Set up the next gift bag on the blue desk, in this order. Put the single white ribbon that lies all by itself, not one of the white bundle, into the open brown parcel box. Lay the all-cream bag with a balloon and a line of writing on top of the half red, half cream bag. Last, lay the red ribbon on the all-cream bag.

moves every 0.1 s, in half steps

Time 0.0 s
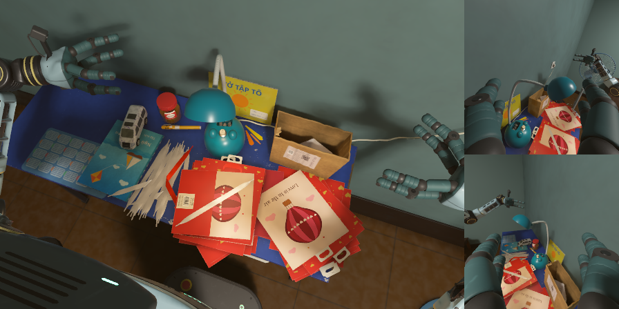C564 R574623310425507566566495575112t519434631i519566631m481566631r481434631e569659227 L436623365598507516517480404112t519566631i519434631m481434631r481566631e364655290

R499500498t500501500i500499500m500499500r500501500 L499498498
R491508499499502498500t500512500i500488500m500488500r500512500
R477520500497502497500
R455540503494506494500t500511500i500489500m500489500r500511500
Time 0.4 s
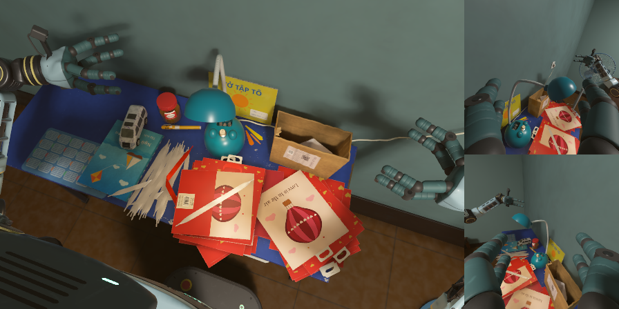C564 R572625310426508566566495575094t519445631i519556632m481556632r481444632e568660227 L436623365598507516517480404112t519566631i519434631m481434631r481566631e364655290

R432560505488508491500t500511499i500490499m500490499r500510499
R413580507486510490500t500511500i500490500m500490500r500510500
R401590507483510489500t500511500i500489500m500489500r500511500
R394598507483510487500t500512500i500489500m500489500r500511500
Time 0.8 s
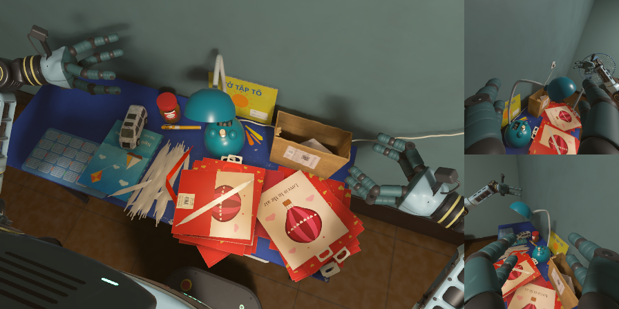C564 R559637312430517569570497571070t519458631i519544631m481544631r481456631e561666221 L436623365598507516517480404112t519566631i519434631m481434631r481566631e364655290

R391600508483510487500t500512500i500489500m500489500r500511500
R391600508485510486500t500512500i500489500m500489500r500511500
R391600508485510486500t500507500i500488500m500488500r500512500
R391600508485510488500t500505500i500490500m500490500r500510500e434524457
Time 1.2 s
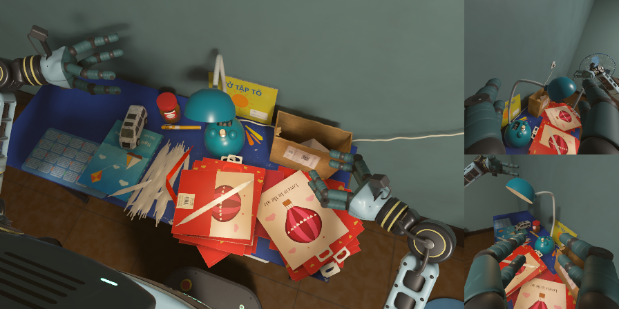C564 R543653314435528571574498568044t519471631i519531632m481531632r481469632e552671212 L436623365598507516517480404112t519566631i519434631m481434631r481566631e364655290

R391600510485510488500t500504500i500495500m500495500r500505500
R393600510485510488500t500505499i500494499m500494499r500506499
R391600510485510488500t500513497i500482495m500482495r500519495
R393602510485510488500t500500499i500499500m500499500r500501500e438512473
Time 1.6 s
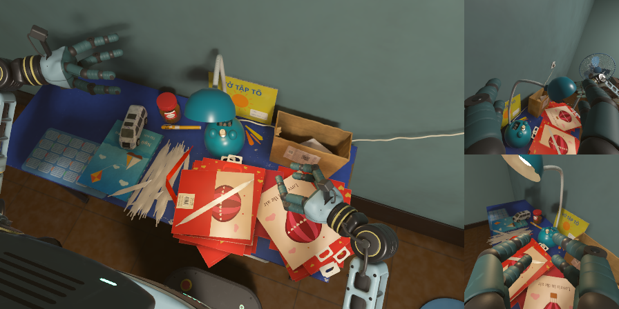C564 R527668316441537572577498564023t519480630i519520630m481520630r481481630e542673206 L436623365598507516517480404112t519566631i519434631m481434631r481566631e364655290

R391602508488510489500t500497501e435512478
R391600508488508489500e431512484
R391600508488508489500e431510490
R391600510488508489500t500499500e428510495
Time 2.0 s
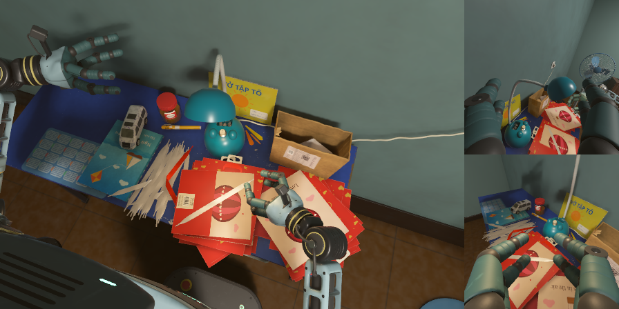C564 R510684318447545572580498560035t519475631i519526631m481526631r481474631e532675203 L436623365598507516517480404112t519566631i519434631m481434631r481566631e364655290

R391602510488508489500e426508500
R391602510488508489500e421506504
R391602510486508490500e419504509
R398604510488508491500e421502515
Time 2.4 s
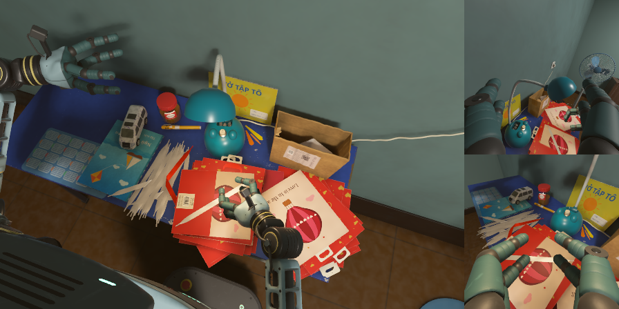C564 R494700320453552571583498556036t519474631i519526631m481526631r481474631e521676204 L435623365598507516517480404112t519566631i519434631m481434631r481566631e364655290

R405608512489508493500e429500521
R423610516492506494500e445502525
R443610518494504496500e466504535
R462600519
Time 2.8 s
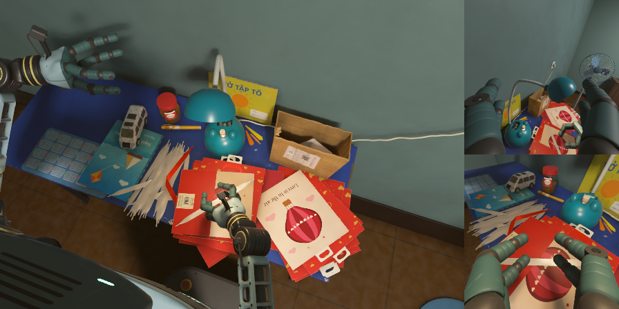C564 R482717323457556571584498554036t519474631i519526631m481526631r481474631e511677207 L435623365598507516517480404112t519566631i519434631m481434631r481566631e364655290

R478582516
R491558512
hold
R500514500
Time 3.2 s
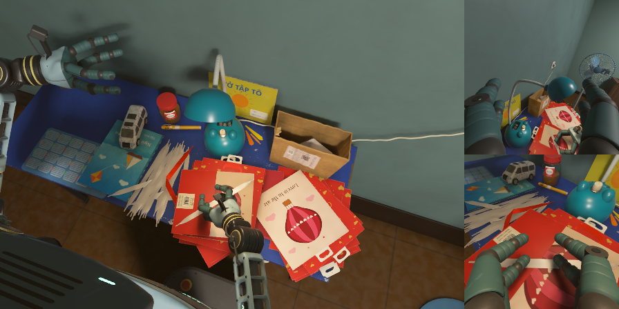C564 R480726325457556570585498553036t519474631i519526631m481526631r481474631e511678211 L436623365598507516517480404112t519566631i519434631m481434631r481566631e364655290

hold
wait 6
R501510497
R503520497500502500500
R503526497
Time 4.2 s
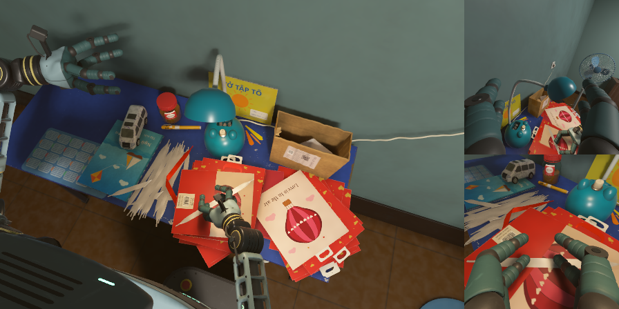C564 R480727325457557570585498553036t519474631i519526631m481526631r481474631e512678212 L435623365598507516517480404112t519566631i519434631m481434631r481566631e364655290

R503526497
R502518499500502500500
hold
R501504497
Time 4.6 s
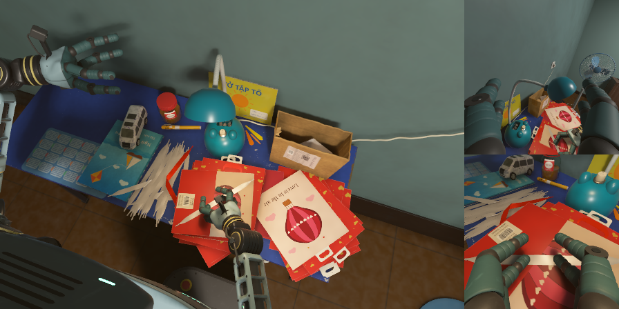C564 R480731325458557571585498552036t519474631i519526631m481526631r481474631e512678213 L436623365598507516517480404112t519566631i519434631m481434631r481566631e364655290

hold
hold
hold
R501506497
R502510499
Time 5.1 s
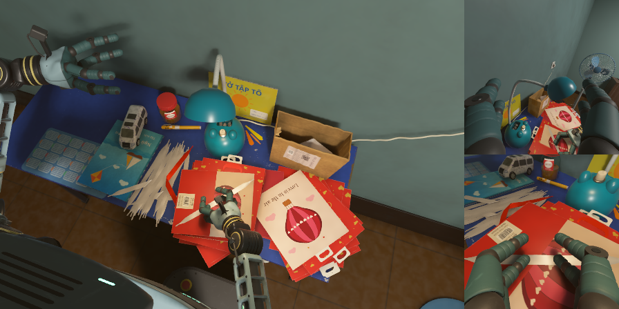C564 R480731325458557571585498552036t519474631i519526631m481526631r481474631e512678213 L435623365598507516517480404112t519566631i519434631m481434631r481566631e364655290

hold
Rr500500499
R501504497m500500499 L501500497
hold
hold
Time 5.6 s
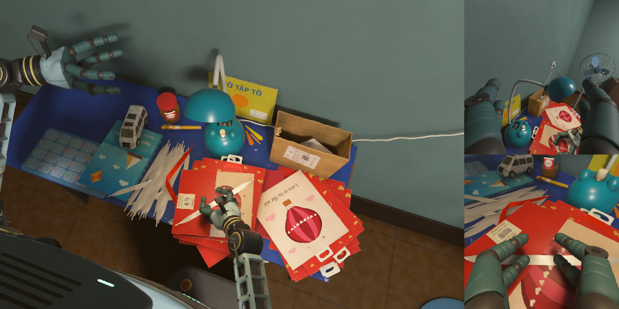C564 R480732325458557571585498552036t519474631i519526631m481526630r481474630e513678213 L435623365598507516517480404112t519566631i519434631m481434631r481566631e364655290

hold
Rr500500501
Rm500500501
Rt500505500i500494500m500497501r500504501
Rm500496501
Rt500505500i500494500m500495500r500505500
Rt500505500i500494500m500494500r500506500
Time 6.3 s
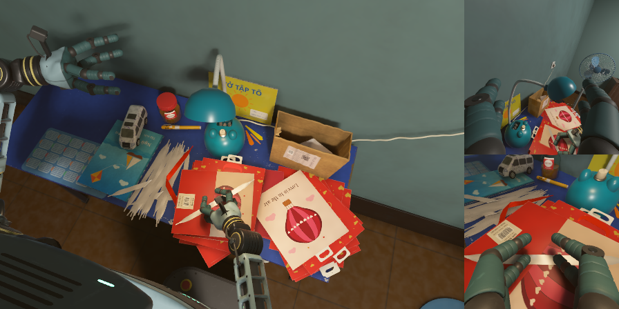C564 R480732325458557571585498552026t519479631i519521631m481525632r481475632e513678213 L435623365598507516517480404112t519566631i519434631m481434631r481566631e364655290

Rt500505500i500494500r500506500
Rt500505500i500494500m500494500r500506500
Rt500505500i500494500m500493499r500507499
Rt500505500i500494500m500493499r500507499
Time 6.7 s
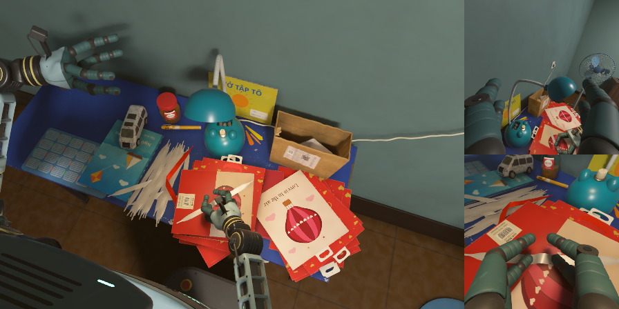C564 R480732325458557571585498552013t519485631i519514631m481522632r481479632e513678213 L435623365598507516517480404112t519566631i519434631m481434631r481566631e364655290

Rt500505500i500494500m500493499r500507499
Rt500505500i500494499m500493499r500506499
Rt500505500i500494499m500498499r500506499
Rt500505500i500495500r500506500
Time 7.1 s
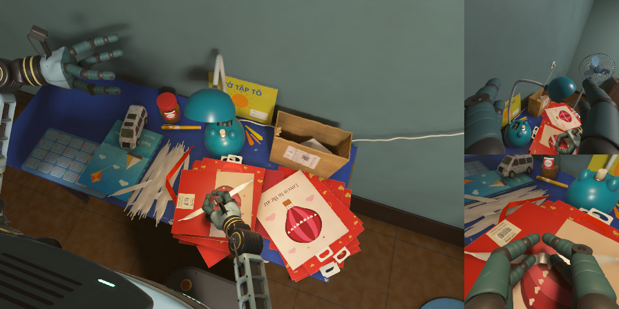C564 R480732325458557571585497552000t519491631i519508631m481520632r481483631e513678213 L435623365598507516517480404112t519566631i519434631m481434631r481566631e364655290

Rt500505500i500496500
Rt500505500i500495500r500505500
Rt500506500i500494500m500499500r500506500
Rt500506499r500506499
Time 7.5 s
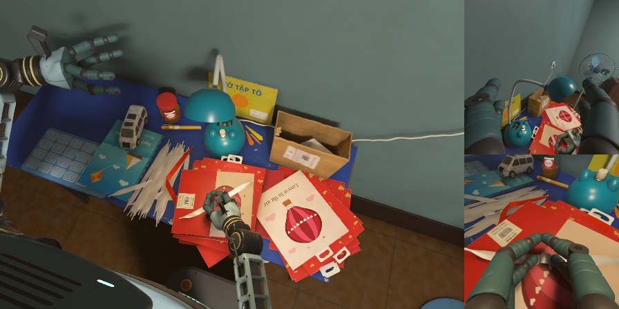C564 R480732325458557571585498552000t519494632i519507633m481522632r481487632e513678213 L435623365598507516517480404112t519566631i519434631m481434631r481566631e364655290

Rr500507499
Ri500494497m500497499r500504499
Rt500513494i500481490m500484495r500516493
R500502500t500523486i500466477m500467485r500531481
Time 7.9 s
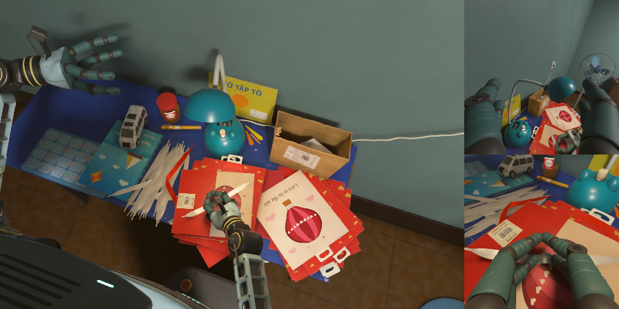C564 R480732324458557571585498552000t519495633i519506633m481520631r481490631e513678213 L435623365598507516517480404112t519566631i519434631m481434631r481566631e364655290

R500496500t500532476i500455460m500456471r500541466
R500486500t500534474i500453455m500461471r500536468
R501468497m500462471r500536468
R501446497e478494486
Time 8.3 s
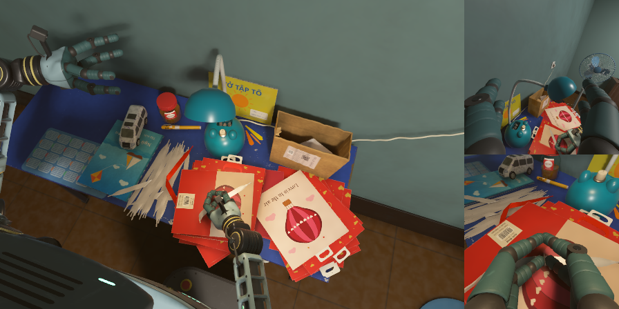C564 R480730325458557571585498552000t519497631i519506633m481512629r481498628e512678212 L435623365598507516517480404112t519566631i519434631m481434631r481566631e364655290

R501420497e471492483
R500396500e466490482
R500402500e470492487
R502430499
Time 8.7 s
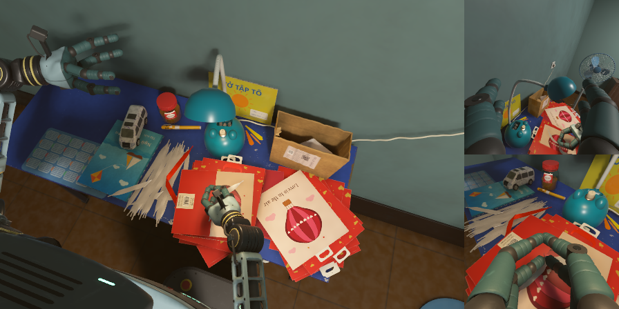C564 R480717325458557571585498552000t519497631i519506633m481512629r481498628e508677210 L435623365598507516517480404112t519566631i519434631m481434631r481566631e364655290

hold
hold
hold
hold
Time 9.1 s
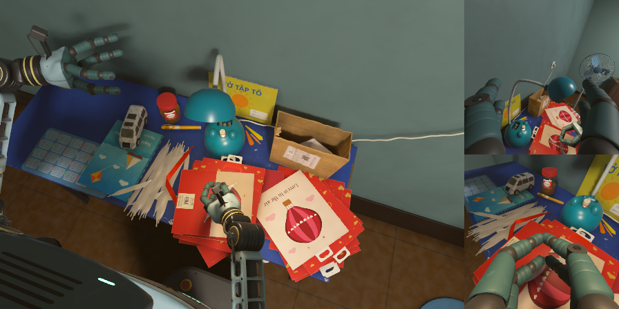C564 R480713325458557571585498552000t519497631i519506633m481512629r481498628e507676209 L435623365598507516517480404112t519566631i519434631m481434631r481566631e364655290

hold
hold
hold
hold
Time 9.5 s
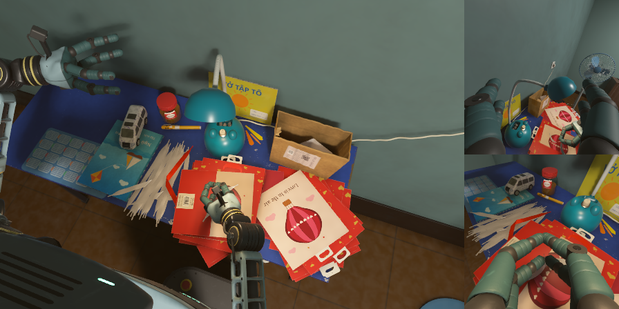C564 R480713325458557571585498552000t519497631i519506633m481512629r481498628e507676209 L435623365598507516517480404112t519566631i519434631m481434631r481566631e364655290

hold
hold
hold
R511482502
R523462507500502500500
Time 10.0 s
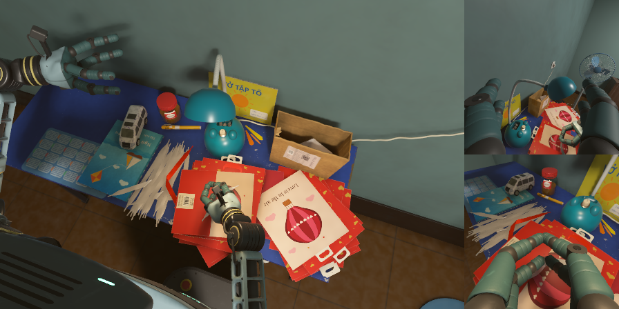C564 R481712325458557571585498552000t519497631i519506633m481512629r481498628e507676209 L435623365598507516517480404112t519566631i519434631m481434631r481566631e364655290

R544434516500504500500
R558410522500506500500e504506524
R571392526500508500500e506508536
R578380530500510500500e506508549
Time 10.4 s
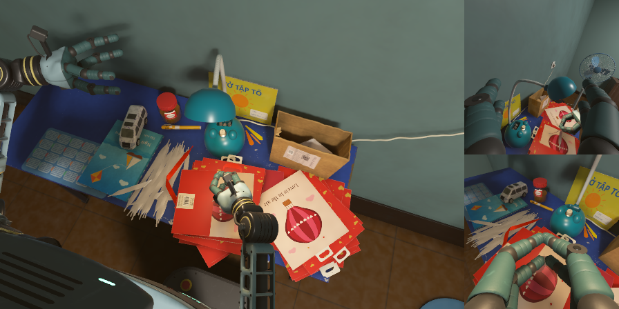C564 R489699328460557572587498550000t519497631i519506633m481512629r481498628e508677212 L435623365598507516517480404112t519566631i519434631m481434631r481566631e364655290

R583376531500510500500e513508561
R586376534501510502500e519508574
R589380537501510502500e543508582
R595386541501510502500e566506591
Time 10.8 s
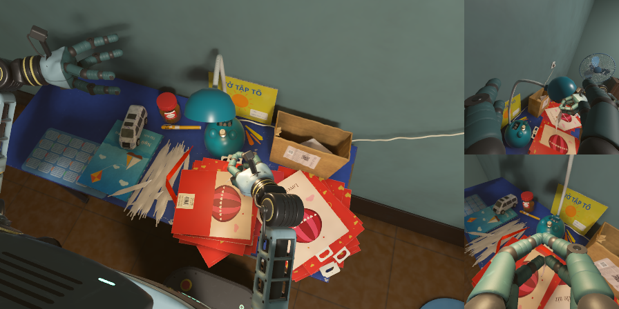C564 R502680334464557574589499545000t519497631i519506633m481512629r481498628e511679222 L435623365598507516517480404112t519566631i519434631m481434631r481566631e364655290

R603398547500510500500e572498598
R610410555500512500500e568490603
R617424563500512500500e561482602
R621438568500514500500e560474598
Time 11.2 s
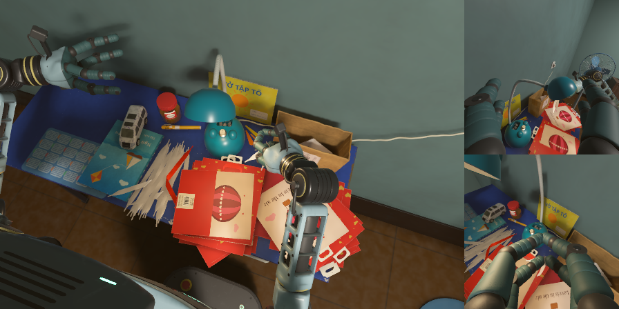C564 R519667343468557575592499540000t519497631i519506633m481512629r481498628e521678237 L435623365598507516517480404112t519566631i519434631m481434631r481566631e364655290

R625454573500512500500e559468592
R628466574500514500500e559464585
R631478577500514500500e559460579
R631486577501514502500e559456573
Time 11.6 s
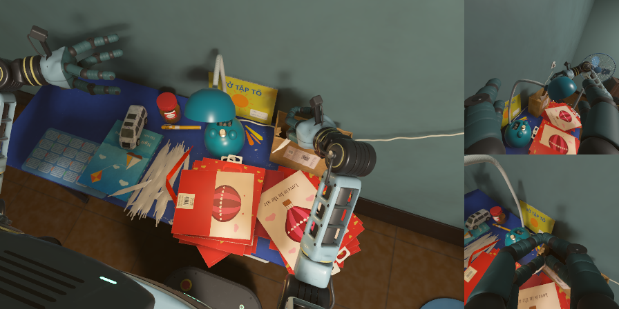C564 R538662355472558577594500534000t519497631i519506633m481512629r481498628e531673251 L435623365598507516517480404112t519566631i519434631m481434631r481566631e364655290

R626500577501514502500e556454563
R615518570500512500500e548458551
R585554551e528476524
R552588528e508498499
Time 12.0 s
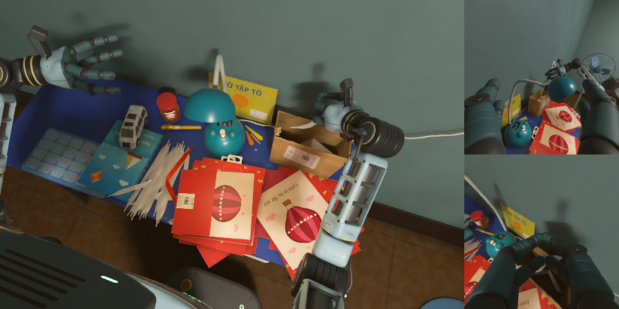C564 R555665365476558578596501530000t519497631i519506633m481512629r481498628e538666259 L436623365598507516517480404112t519566631i519434631m481434631r481566631e364655290

R525616510e493514479
R509628501502504499500e484522472
R501634497e482520472
R499628496e484516478
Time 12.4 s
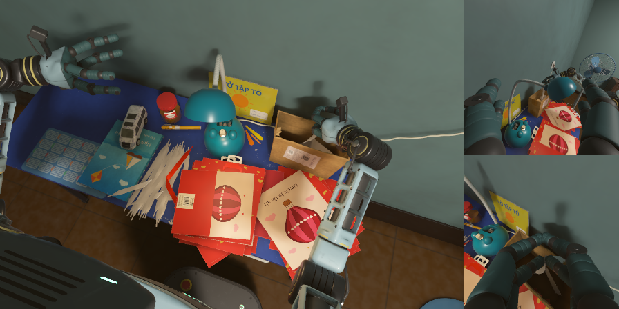C564 R557684366477557579596500528000t519497631i519506633m481512629r481498628e537669256 L435623365598507516517480404112t519566631i519434631m481434631r481566631e364655290

R501610496e488512485
R500586494e493508492
R501554496
hold
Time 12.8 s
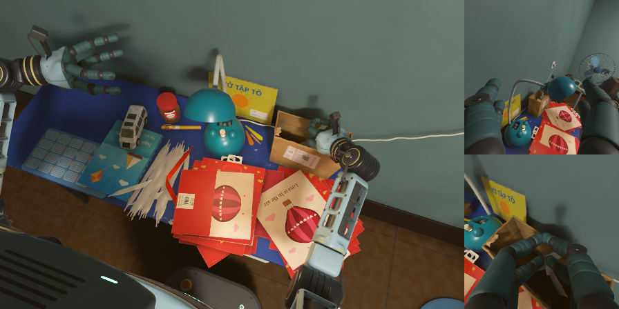C564 R557697366477557579596500528000t519497631i519506633m481512629r481498628e536670254 L436623365598507516517480404112t519566631i519434631m481434631r481566631e364655290

hold
hold
hold
hold
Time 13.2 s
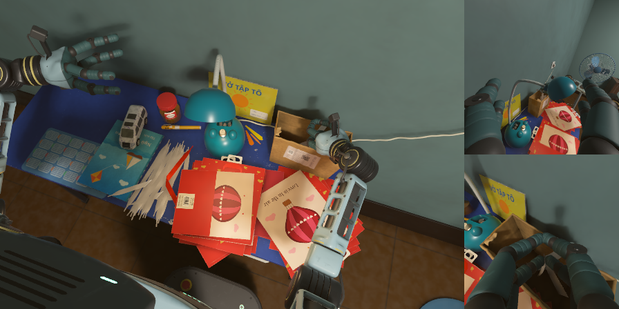C564 R556698366477557579596500528000t519497631i519506633m481512629r481498628e535670254 L435623365598507516517480404112t519566631i519434631m481434631r481566631e364655290

hold
hold
hold
hold
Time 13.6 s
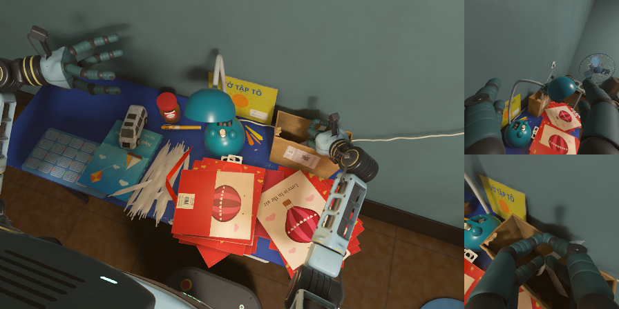C564 R556698366477557579596500528000t519497631i519506633m481512629r481498628e535670254 L435623365598507516517480404112t519566631i519434631m481434631r481566631e364655290

hold
hold
hold
hold
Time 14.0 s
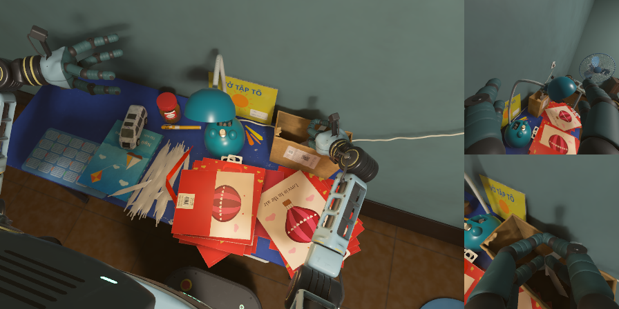C564 R556698366477557579596500528000t519497631i519506633m481512629r481498628e535670254 L435623365598507516517480404112t519566631i519434631m481434631r481566631e364655290

hold
hold
hold
hold
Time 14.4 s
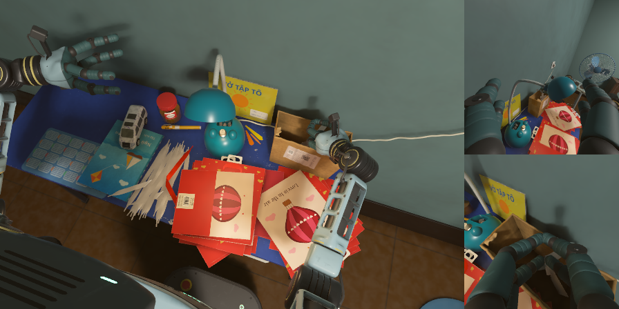C564 R556698366477557579596500528000t519497631i519506633m481512629r481498628e535670254 L435623365598507516517480404112t519566631i519434631m481434631r481566631e364655290

hold
hold
hold
hold
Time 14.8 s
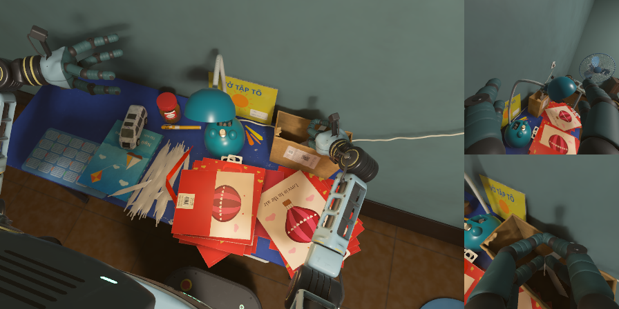C564 R556698366477557579596500528000t519497631i519506633m481512629r481498628e535670254 L435623365598507516517480404112t519566631i519434631m481434631r481566631e364655290

hold
hold
hold
hold
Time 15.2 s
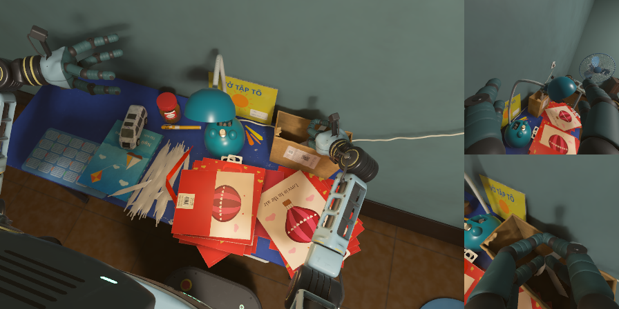C564 R556698366477557579596500528000t519497631i519506633m481512629r481498628e535670254 L435623365598507516517480404112t519566631i519434631m481434631r481566631e364655290

hold
hold
hold
Rt500529479i500456461m500465475r500532473 L506514487503502503500t500488500i500512500m500512500r500488500
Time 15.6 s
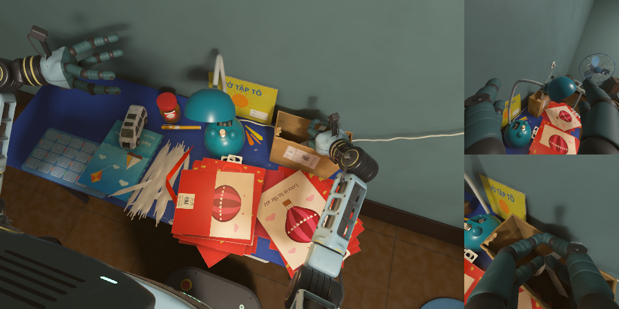C564 R556698366477557579596500528000t519497631i519506633m481512629r481498628e535670254 L435623365598507516517480404112t519566631i519434631m481434631r481566631e364655290

Rt500511491i500476482m500480490r500514490 L512532475507502508500
Rt500488499i500505496m500502500r500489501 L523562458514504516500t500489500i500511500m500511500r500489500
Rt500480500i500517498m500511502r500479503 L531586443518506521500t500489499i500511499m500511499r500489499
Rt500483501m500513503r500477503 L540604431522508526500t500489500i500511500m500511500r500489500
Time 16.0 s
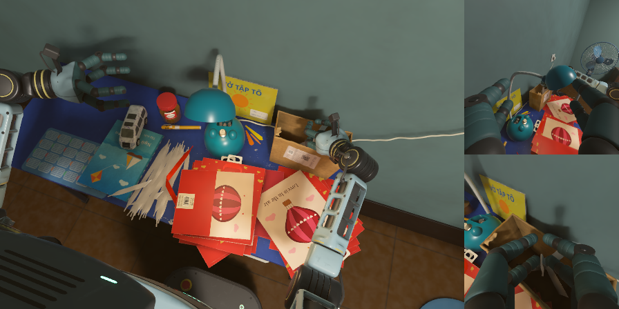C564 R556698366477557579596500528014t519483631i519513630m481517630r481486630e535670254 L439633359598513515517488402083t519549631i519449631m481449631r481551631e364657286

Rr500485502 L544614425525510529500t500489500i500511500m500511500r500489500
Rm500504501r500494501 L547618422526512531500t500488500i500512500m500512500r500488500
R501496496r500499500 L553618420528512531500t500488500i500511500m500511500r500489500
R504484486r500501500 L557616421528512533500t500488500i500511500m500511500r500489500
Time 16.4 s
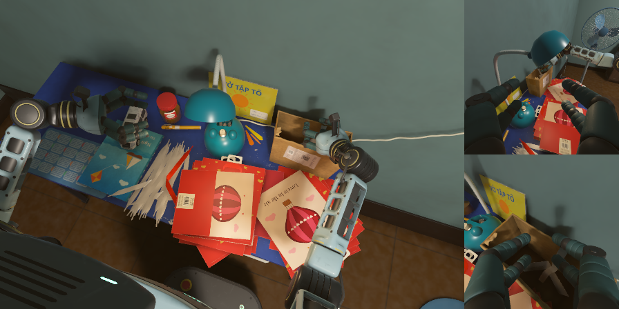C564 R556698366477557579596500528029t519477631i519523631m481523631r481476631e535670254 L446651348596527513512504401056t519535631i519462631m481462631r481538631e365661275

R510468473r500501500 L562612421530512532500t500488500i500512500m500512500r500488500
R523446450 L566610422533514533500t500488500i500512500m500512500r500488500
R537432430500498500500e518512462 L572608420533514533500t500495500i500512500m500512500r500488500
R556432413e526512453 L578606420535516532500t500495500i500506500m500506500r500494500
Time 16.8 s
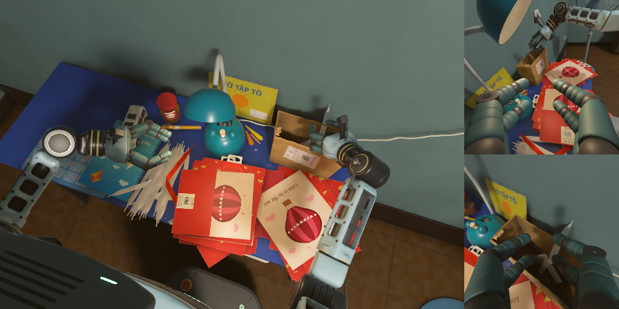C564 R560690359477557579596500528030t519477631i519523631m481523631r481477631e537672250 L456669336591541512503522402031t519523631i519476631m481476631r481524631e365662268

R574438402e533508450 L582602420536516532500i500506500m500506500r500494500
R587446396e541506448 L586596424538516531500t500491498i500511497m500511497r500489497
R592452394e545502448 L590592424539516533500t500499499i500502499m500502499r500498499
R593456396e546498450 L593588427539516533500t500501500
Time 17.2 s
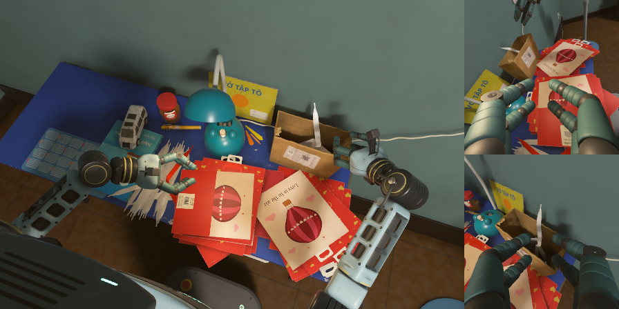C564 R572682344477557579596500528030t519477631i519523631m481523631r481477631e542673242 L469685325584553514490540409020t519518630i519482630m481482630r481518630e367664265

R588460401e544494455 L598582428538516531500i500497501m500497501r500503501
R573466417e536492464 L599578432540516530500
R554474437e527494474 L602572433540518529500
R533484461 L604570434540518530500
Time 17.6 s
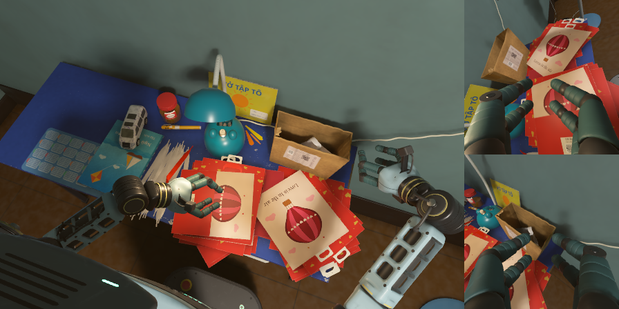C564 R583677331477557579596500528030t519477631i519523631m481523631r481477631e547672236 L484697315576562519476555420024t519520631i519480631m481480631r481520631e377671263

L605566436541518528500
R506496492 L607566435542518530500
L607566435541518528500
L607566435540518529500
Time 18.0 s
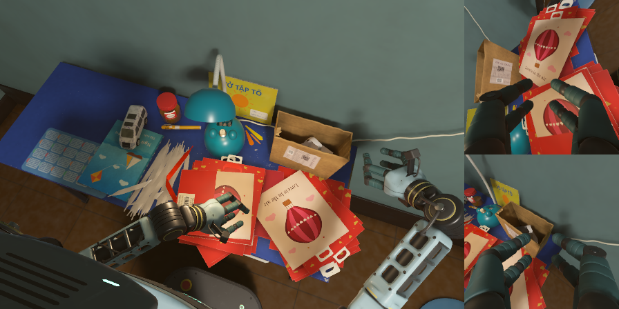C564 R585677330477558578596500528030t519477631i519523631m481523631r481477631e549672235 L501708305568568527460566436024t519520631i519480631m481480631r481520631e392677259

L605566436540518529500
L604572439540518529500
L597580445536518525500
L584590460530514519500
